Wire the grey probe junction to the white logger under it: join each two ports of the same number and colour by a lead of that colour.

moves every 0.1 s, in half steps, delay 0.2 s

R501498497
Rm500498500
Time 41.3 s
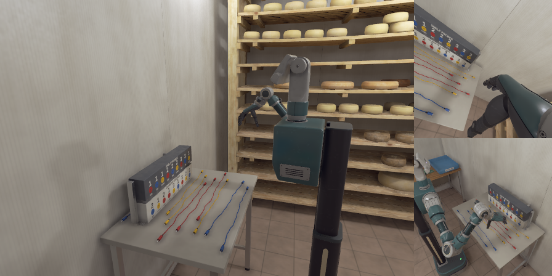C515 R561581626500600499411500545096t515488623i521606624m504606625r487607622l472604602e632590590

Ri498500500m500481499r500489501l500498501
Ri496500500m500456485r500458494l502476507
Ri495500500m502445462r502437467l506446496
Rm502458456r503449447l507439468
Ri498500500m502482468r502476456l505460455
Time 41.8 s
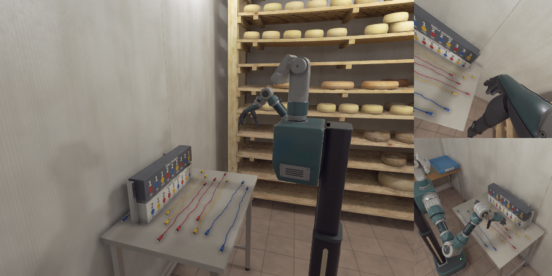C515 R560581626500600499411500545092t515488623i519606624m504585623r487591622l472598605e632590590

Rr501496479l501489465
Rm500499494l500501483
Ri500499500m500500496r500501495
R500500496t500506501i500494501l501500496
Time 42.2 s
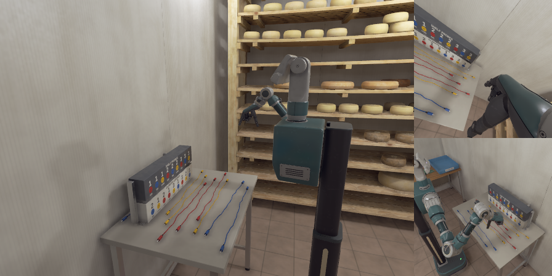C515 R561581626500600499411500545072t515488623i516605624m506544578r490540571l478539565e632590590

R498502494t500511501i500489501
R498502494t500512501i499485498r500500499
Rt500511499i499486492
Rt500511494i500487485
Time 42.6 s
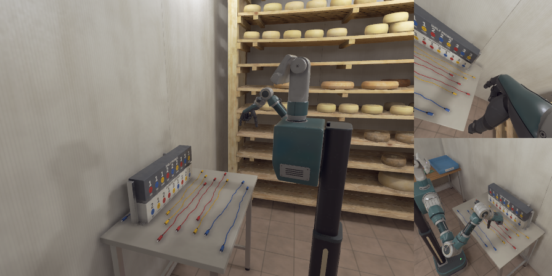C515 R560581625500600499411500545059t515496624i516596625m506544575r490540566l479539559e632590590

Rt500513485i501489485
Rt501511484i502490491
Rt501508488i502490497
R501498494t501510494i501494499
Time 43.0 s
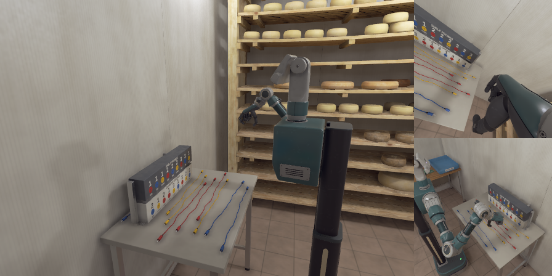C515 R560581625500600499411500545034t516512615i516578609m506544575r490540566l479539559e632590589

R502496492t501510498i501495500
Rt500505500i500496500
Rt500501500
hold
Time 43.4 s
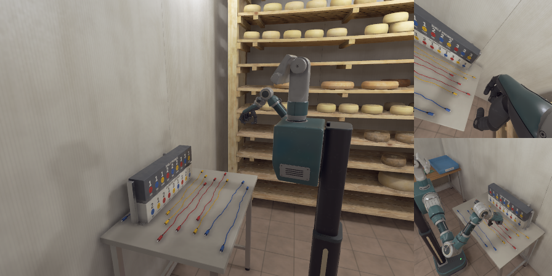C515 R560581625500600499411500545020t517522606i517570608m506544575r490540566l479539559e632590589

Rt500503500
R501496497t500500499
R501486497t500504499i501495498m500500498r500500499l500500499e500490500
R501472497t500502500i500500499m500499500r500499500l500500501e499476498
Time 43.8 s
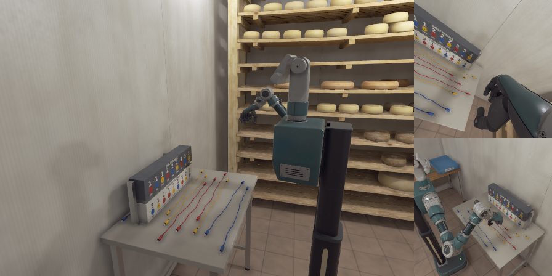C515 R560581625500600499411500545016t517525607i517567608m506544575r490540566l479539559e632590589

R500460496t500503500i500497499m500500499r500500499l500500499e501464497
R501462494t500500501i499502501m500500501r500500501l500500501e501466497
R502476496
hold
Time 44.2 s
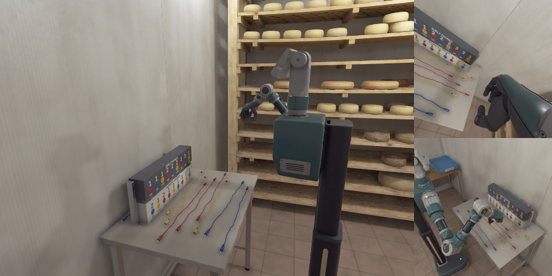C515 R560576625500600499411500545012t517527606i518565607m506543574r490540566l479539559e632585590

Ri500501500
hold
hold
B500499501
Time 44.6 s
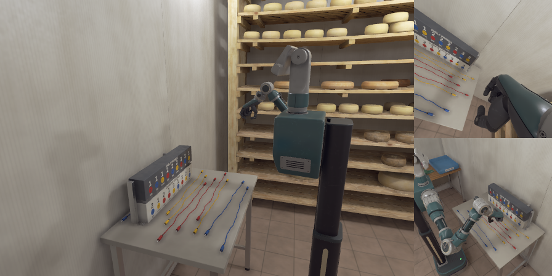C515 R560573625500600499411500545014t517527607i517567608m506543574r490540567l479539560e632582590

B503495511
B508488528
B515481547
B519476558
B519475560
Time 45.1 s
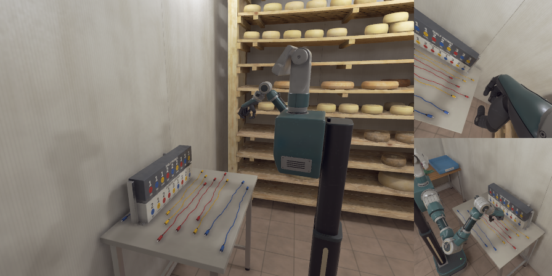C515 R556572625500600499409500542014t517526607i517567608m506543574r490540567l479539560e628582593

B516478552
B511485537
B505494517
hold
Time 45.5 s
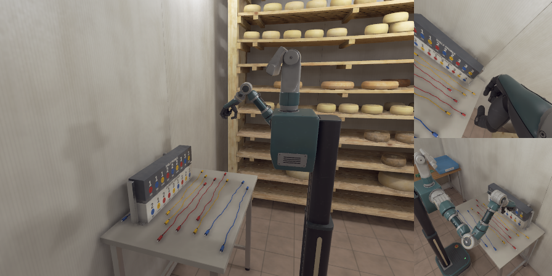C515 R527574631500600499404501527014t517526607i517567608m506544574r490540567l479539560e605582609

hold
hold
hold
hold
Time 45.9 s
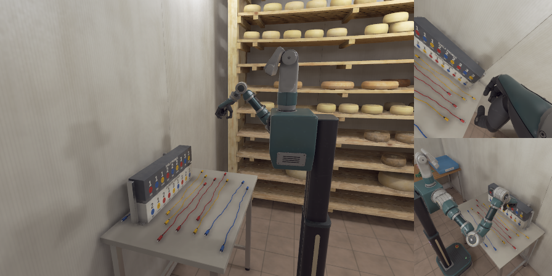C515 R523572629500600499403500524014t517526607i517567608m506544574r490540567l479539560e600582611

hold
hold
hold
hold
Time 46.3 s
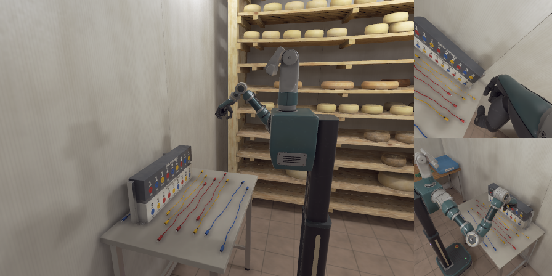C515 R522573630500600499403500524014t517526607i517567608m506544574r490540567l479539560e600582611

hold
E493501
E473503
E449506
E435508
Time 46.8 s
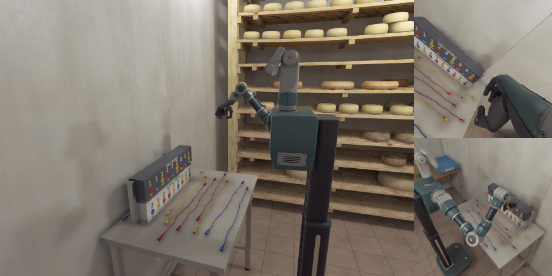C515 R523573629500600499403500524014t517526607i517567608m506544574r490540567l479539560e600582611

E443507
hold
hold
hold
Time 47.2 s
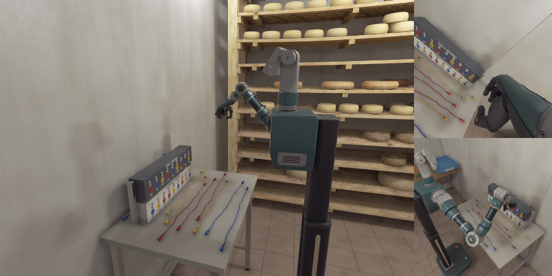C515 R523573629500600499403500524014t517526607i517567608m506544574r490540567l479539560e600582611

hold
hold
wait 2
R500500497
R498506497497504500500
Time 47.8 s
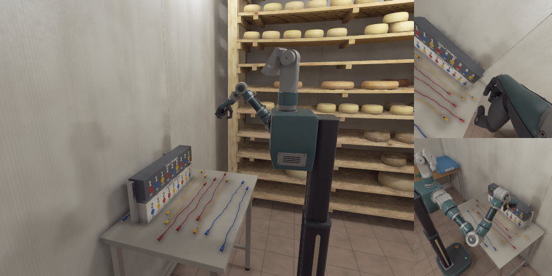C515 R523573629500600499403500524014t517526607i517567608m506544574r490540567l479539560e600582611

R492520499494508499500
R484534502493512498500e491520494
R474550502490518497500e489528491
R466564500488524497500e485534489
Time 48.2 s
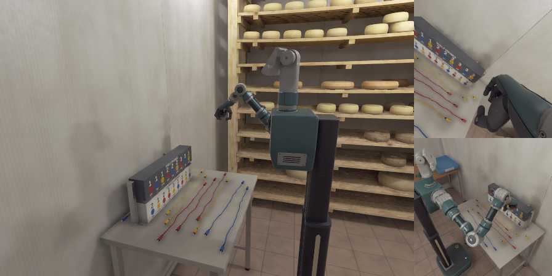C515 R521576630501600496404502527014t517526607i517567608m506544574r490540567l479539560e600583611

R458580496485528496500e482540486
R451592491485530496500e480546483
R444604484485532496500e477548479
R437612474485532496500e472552476
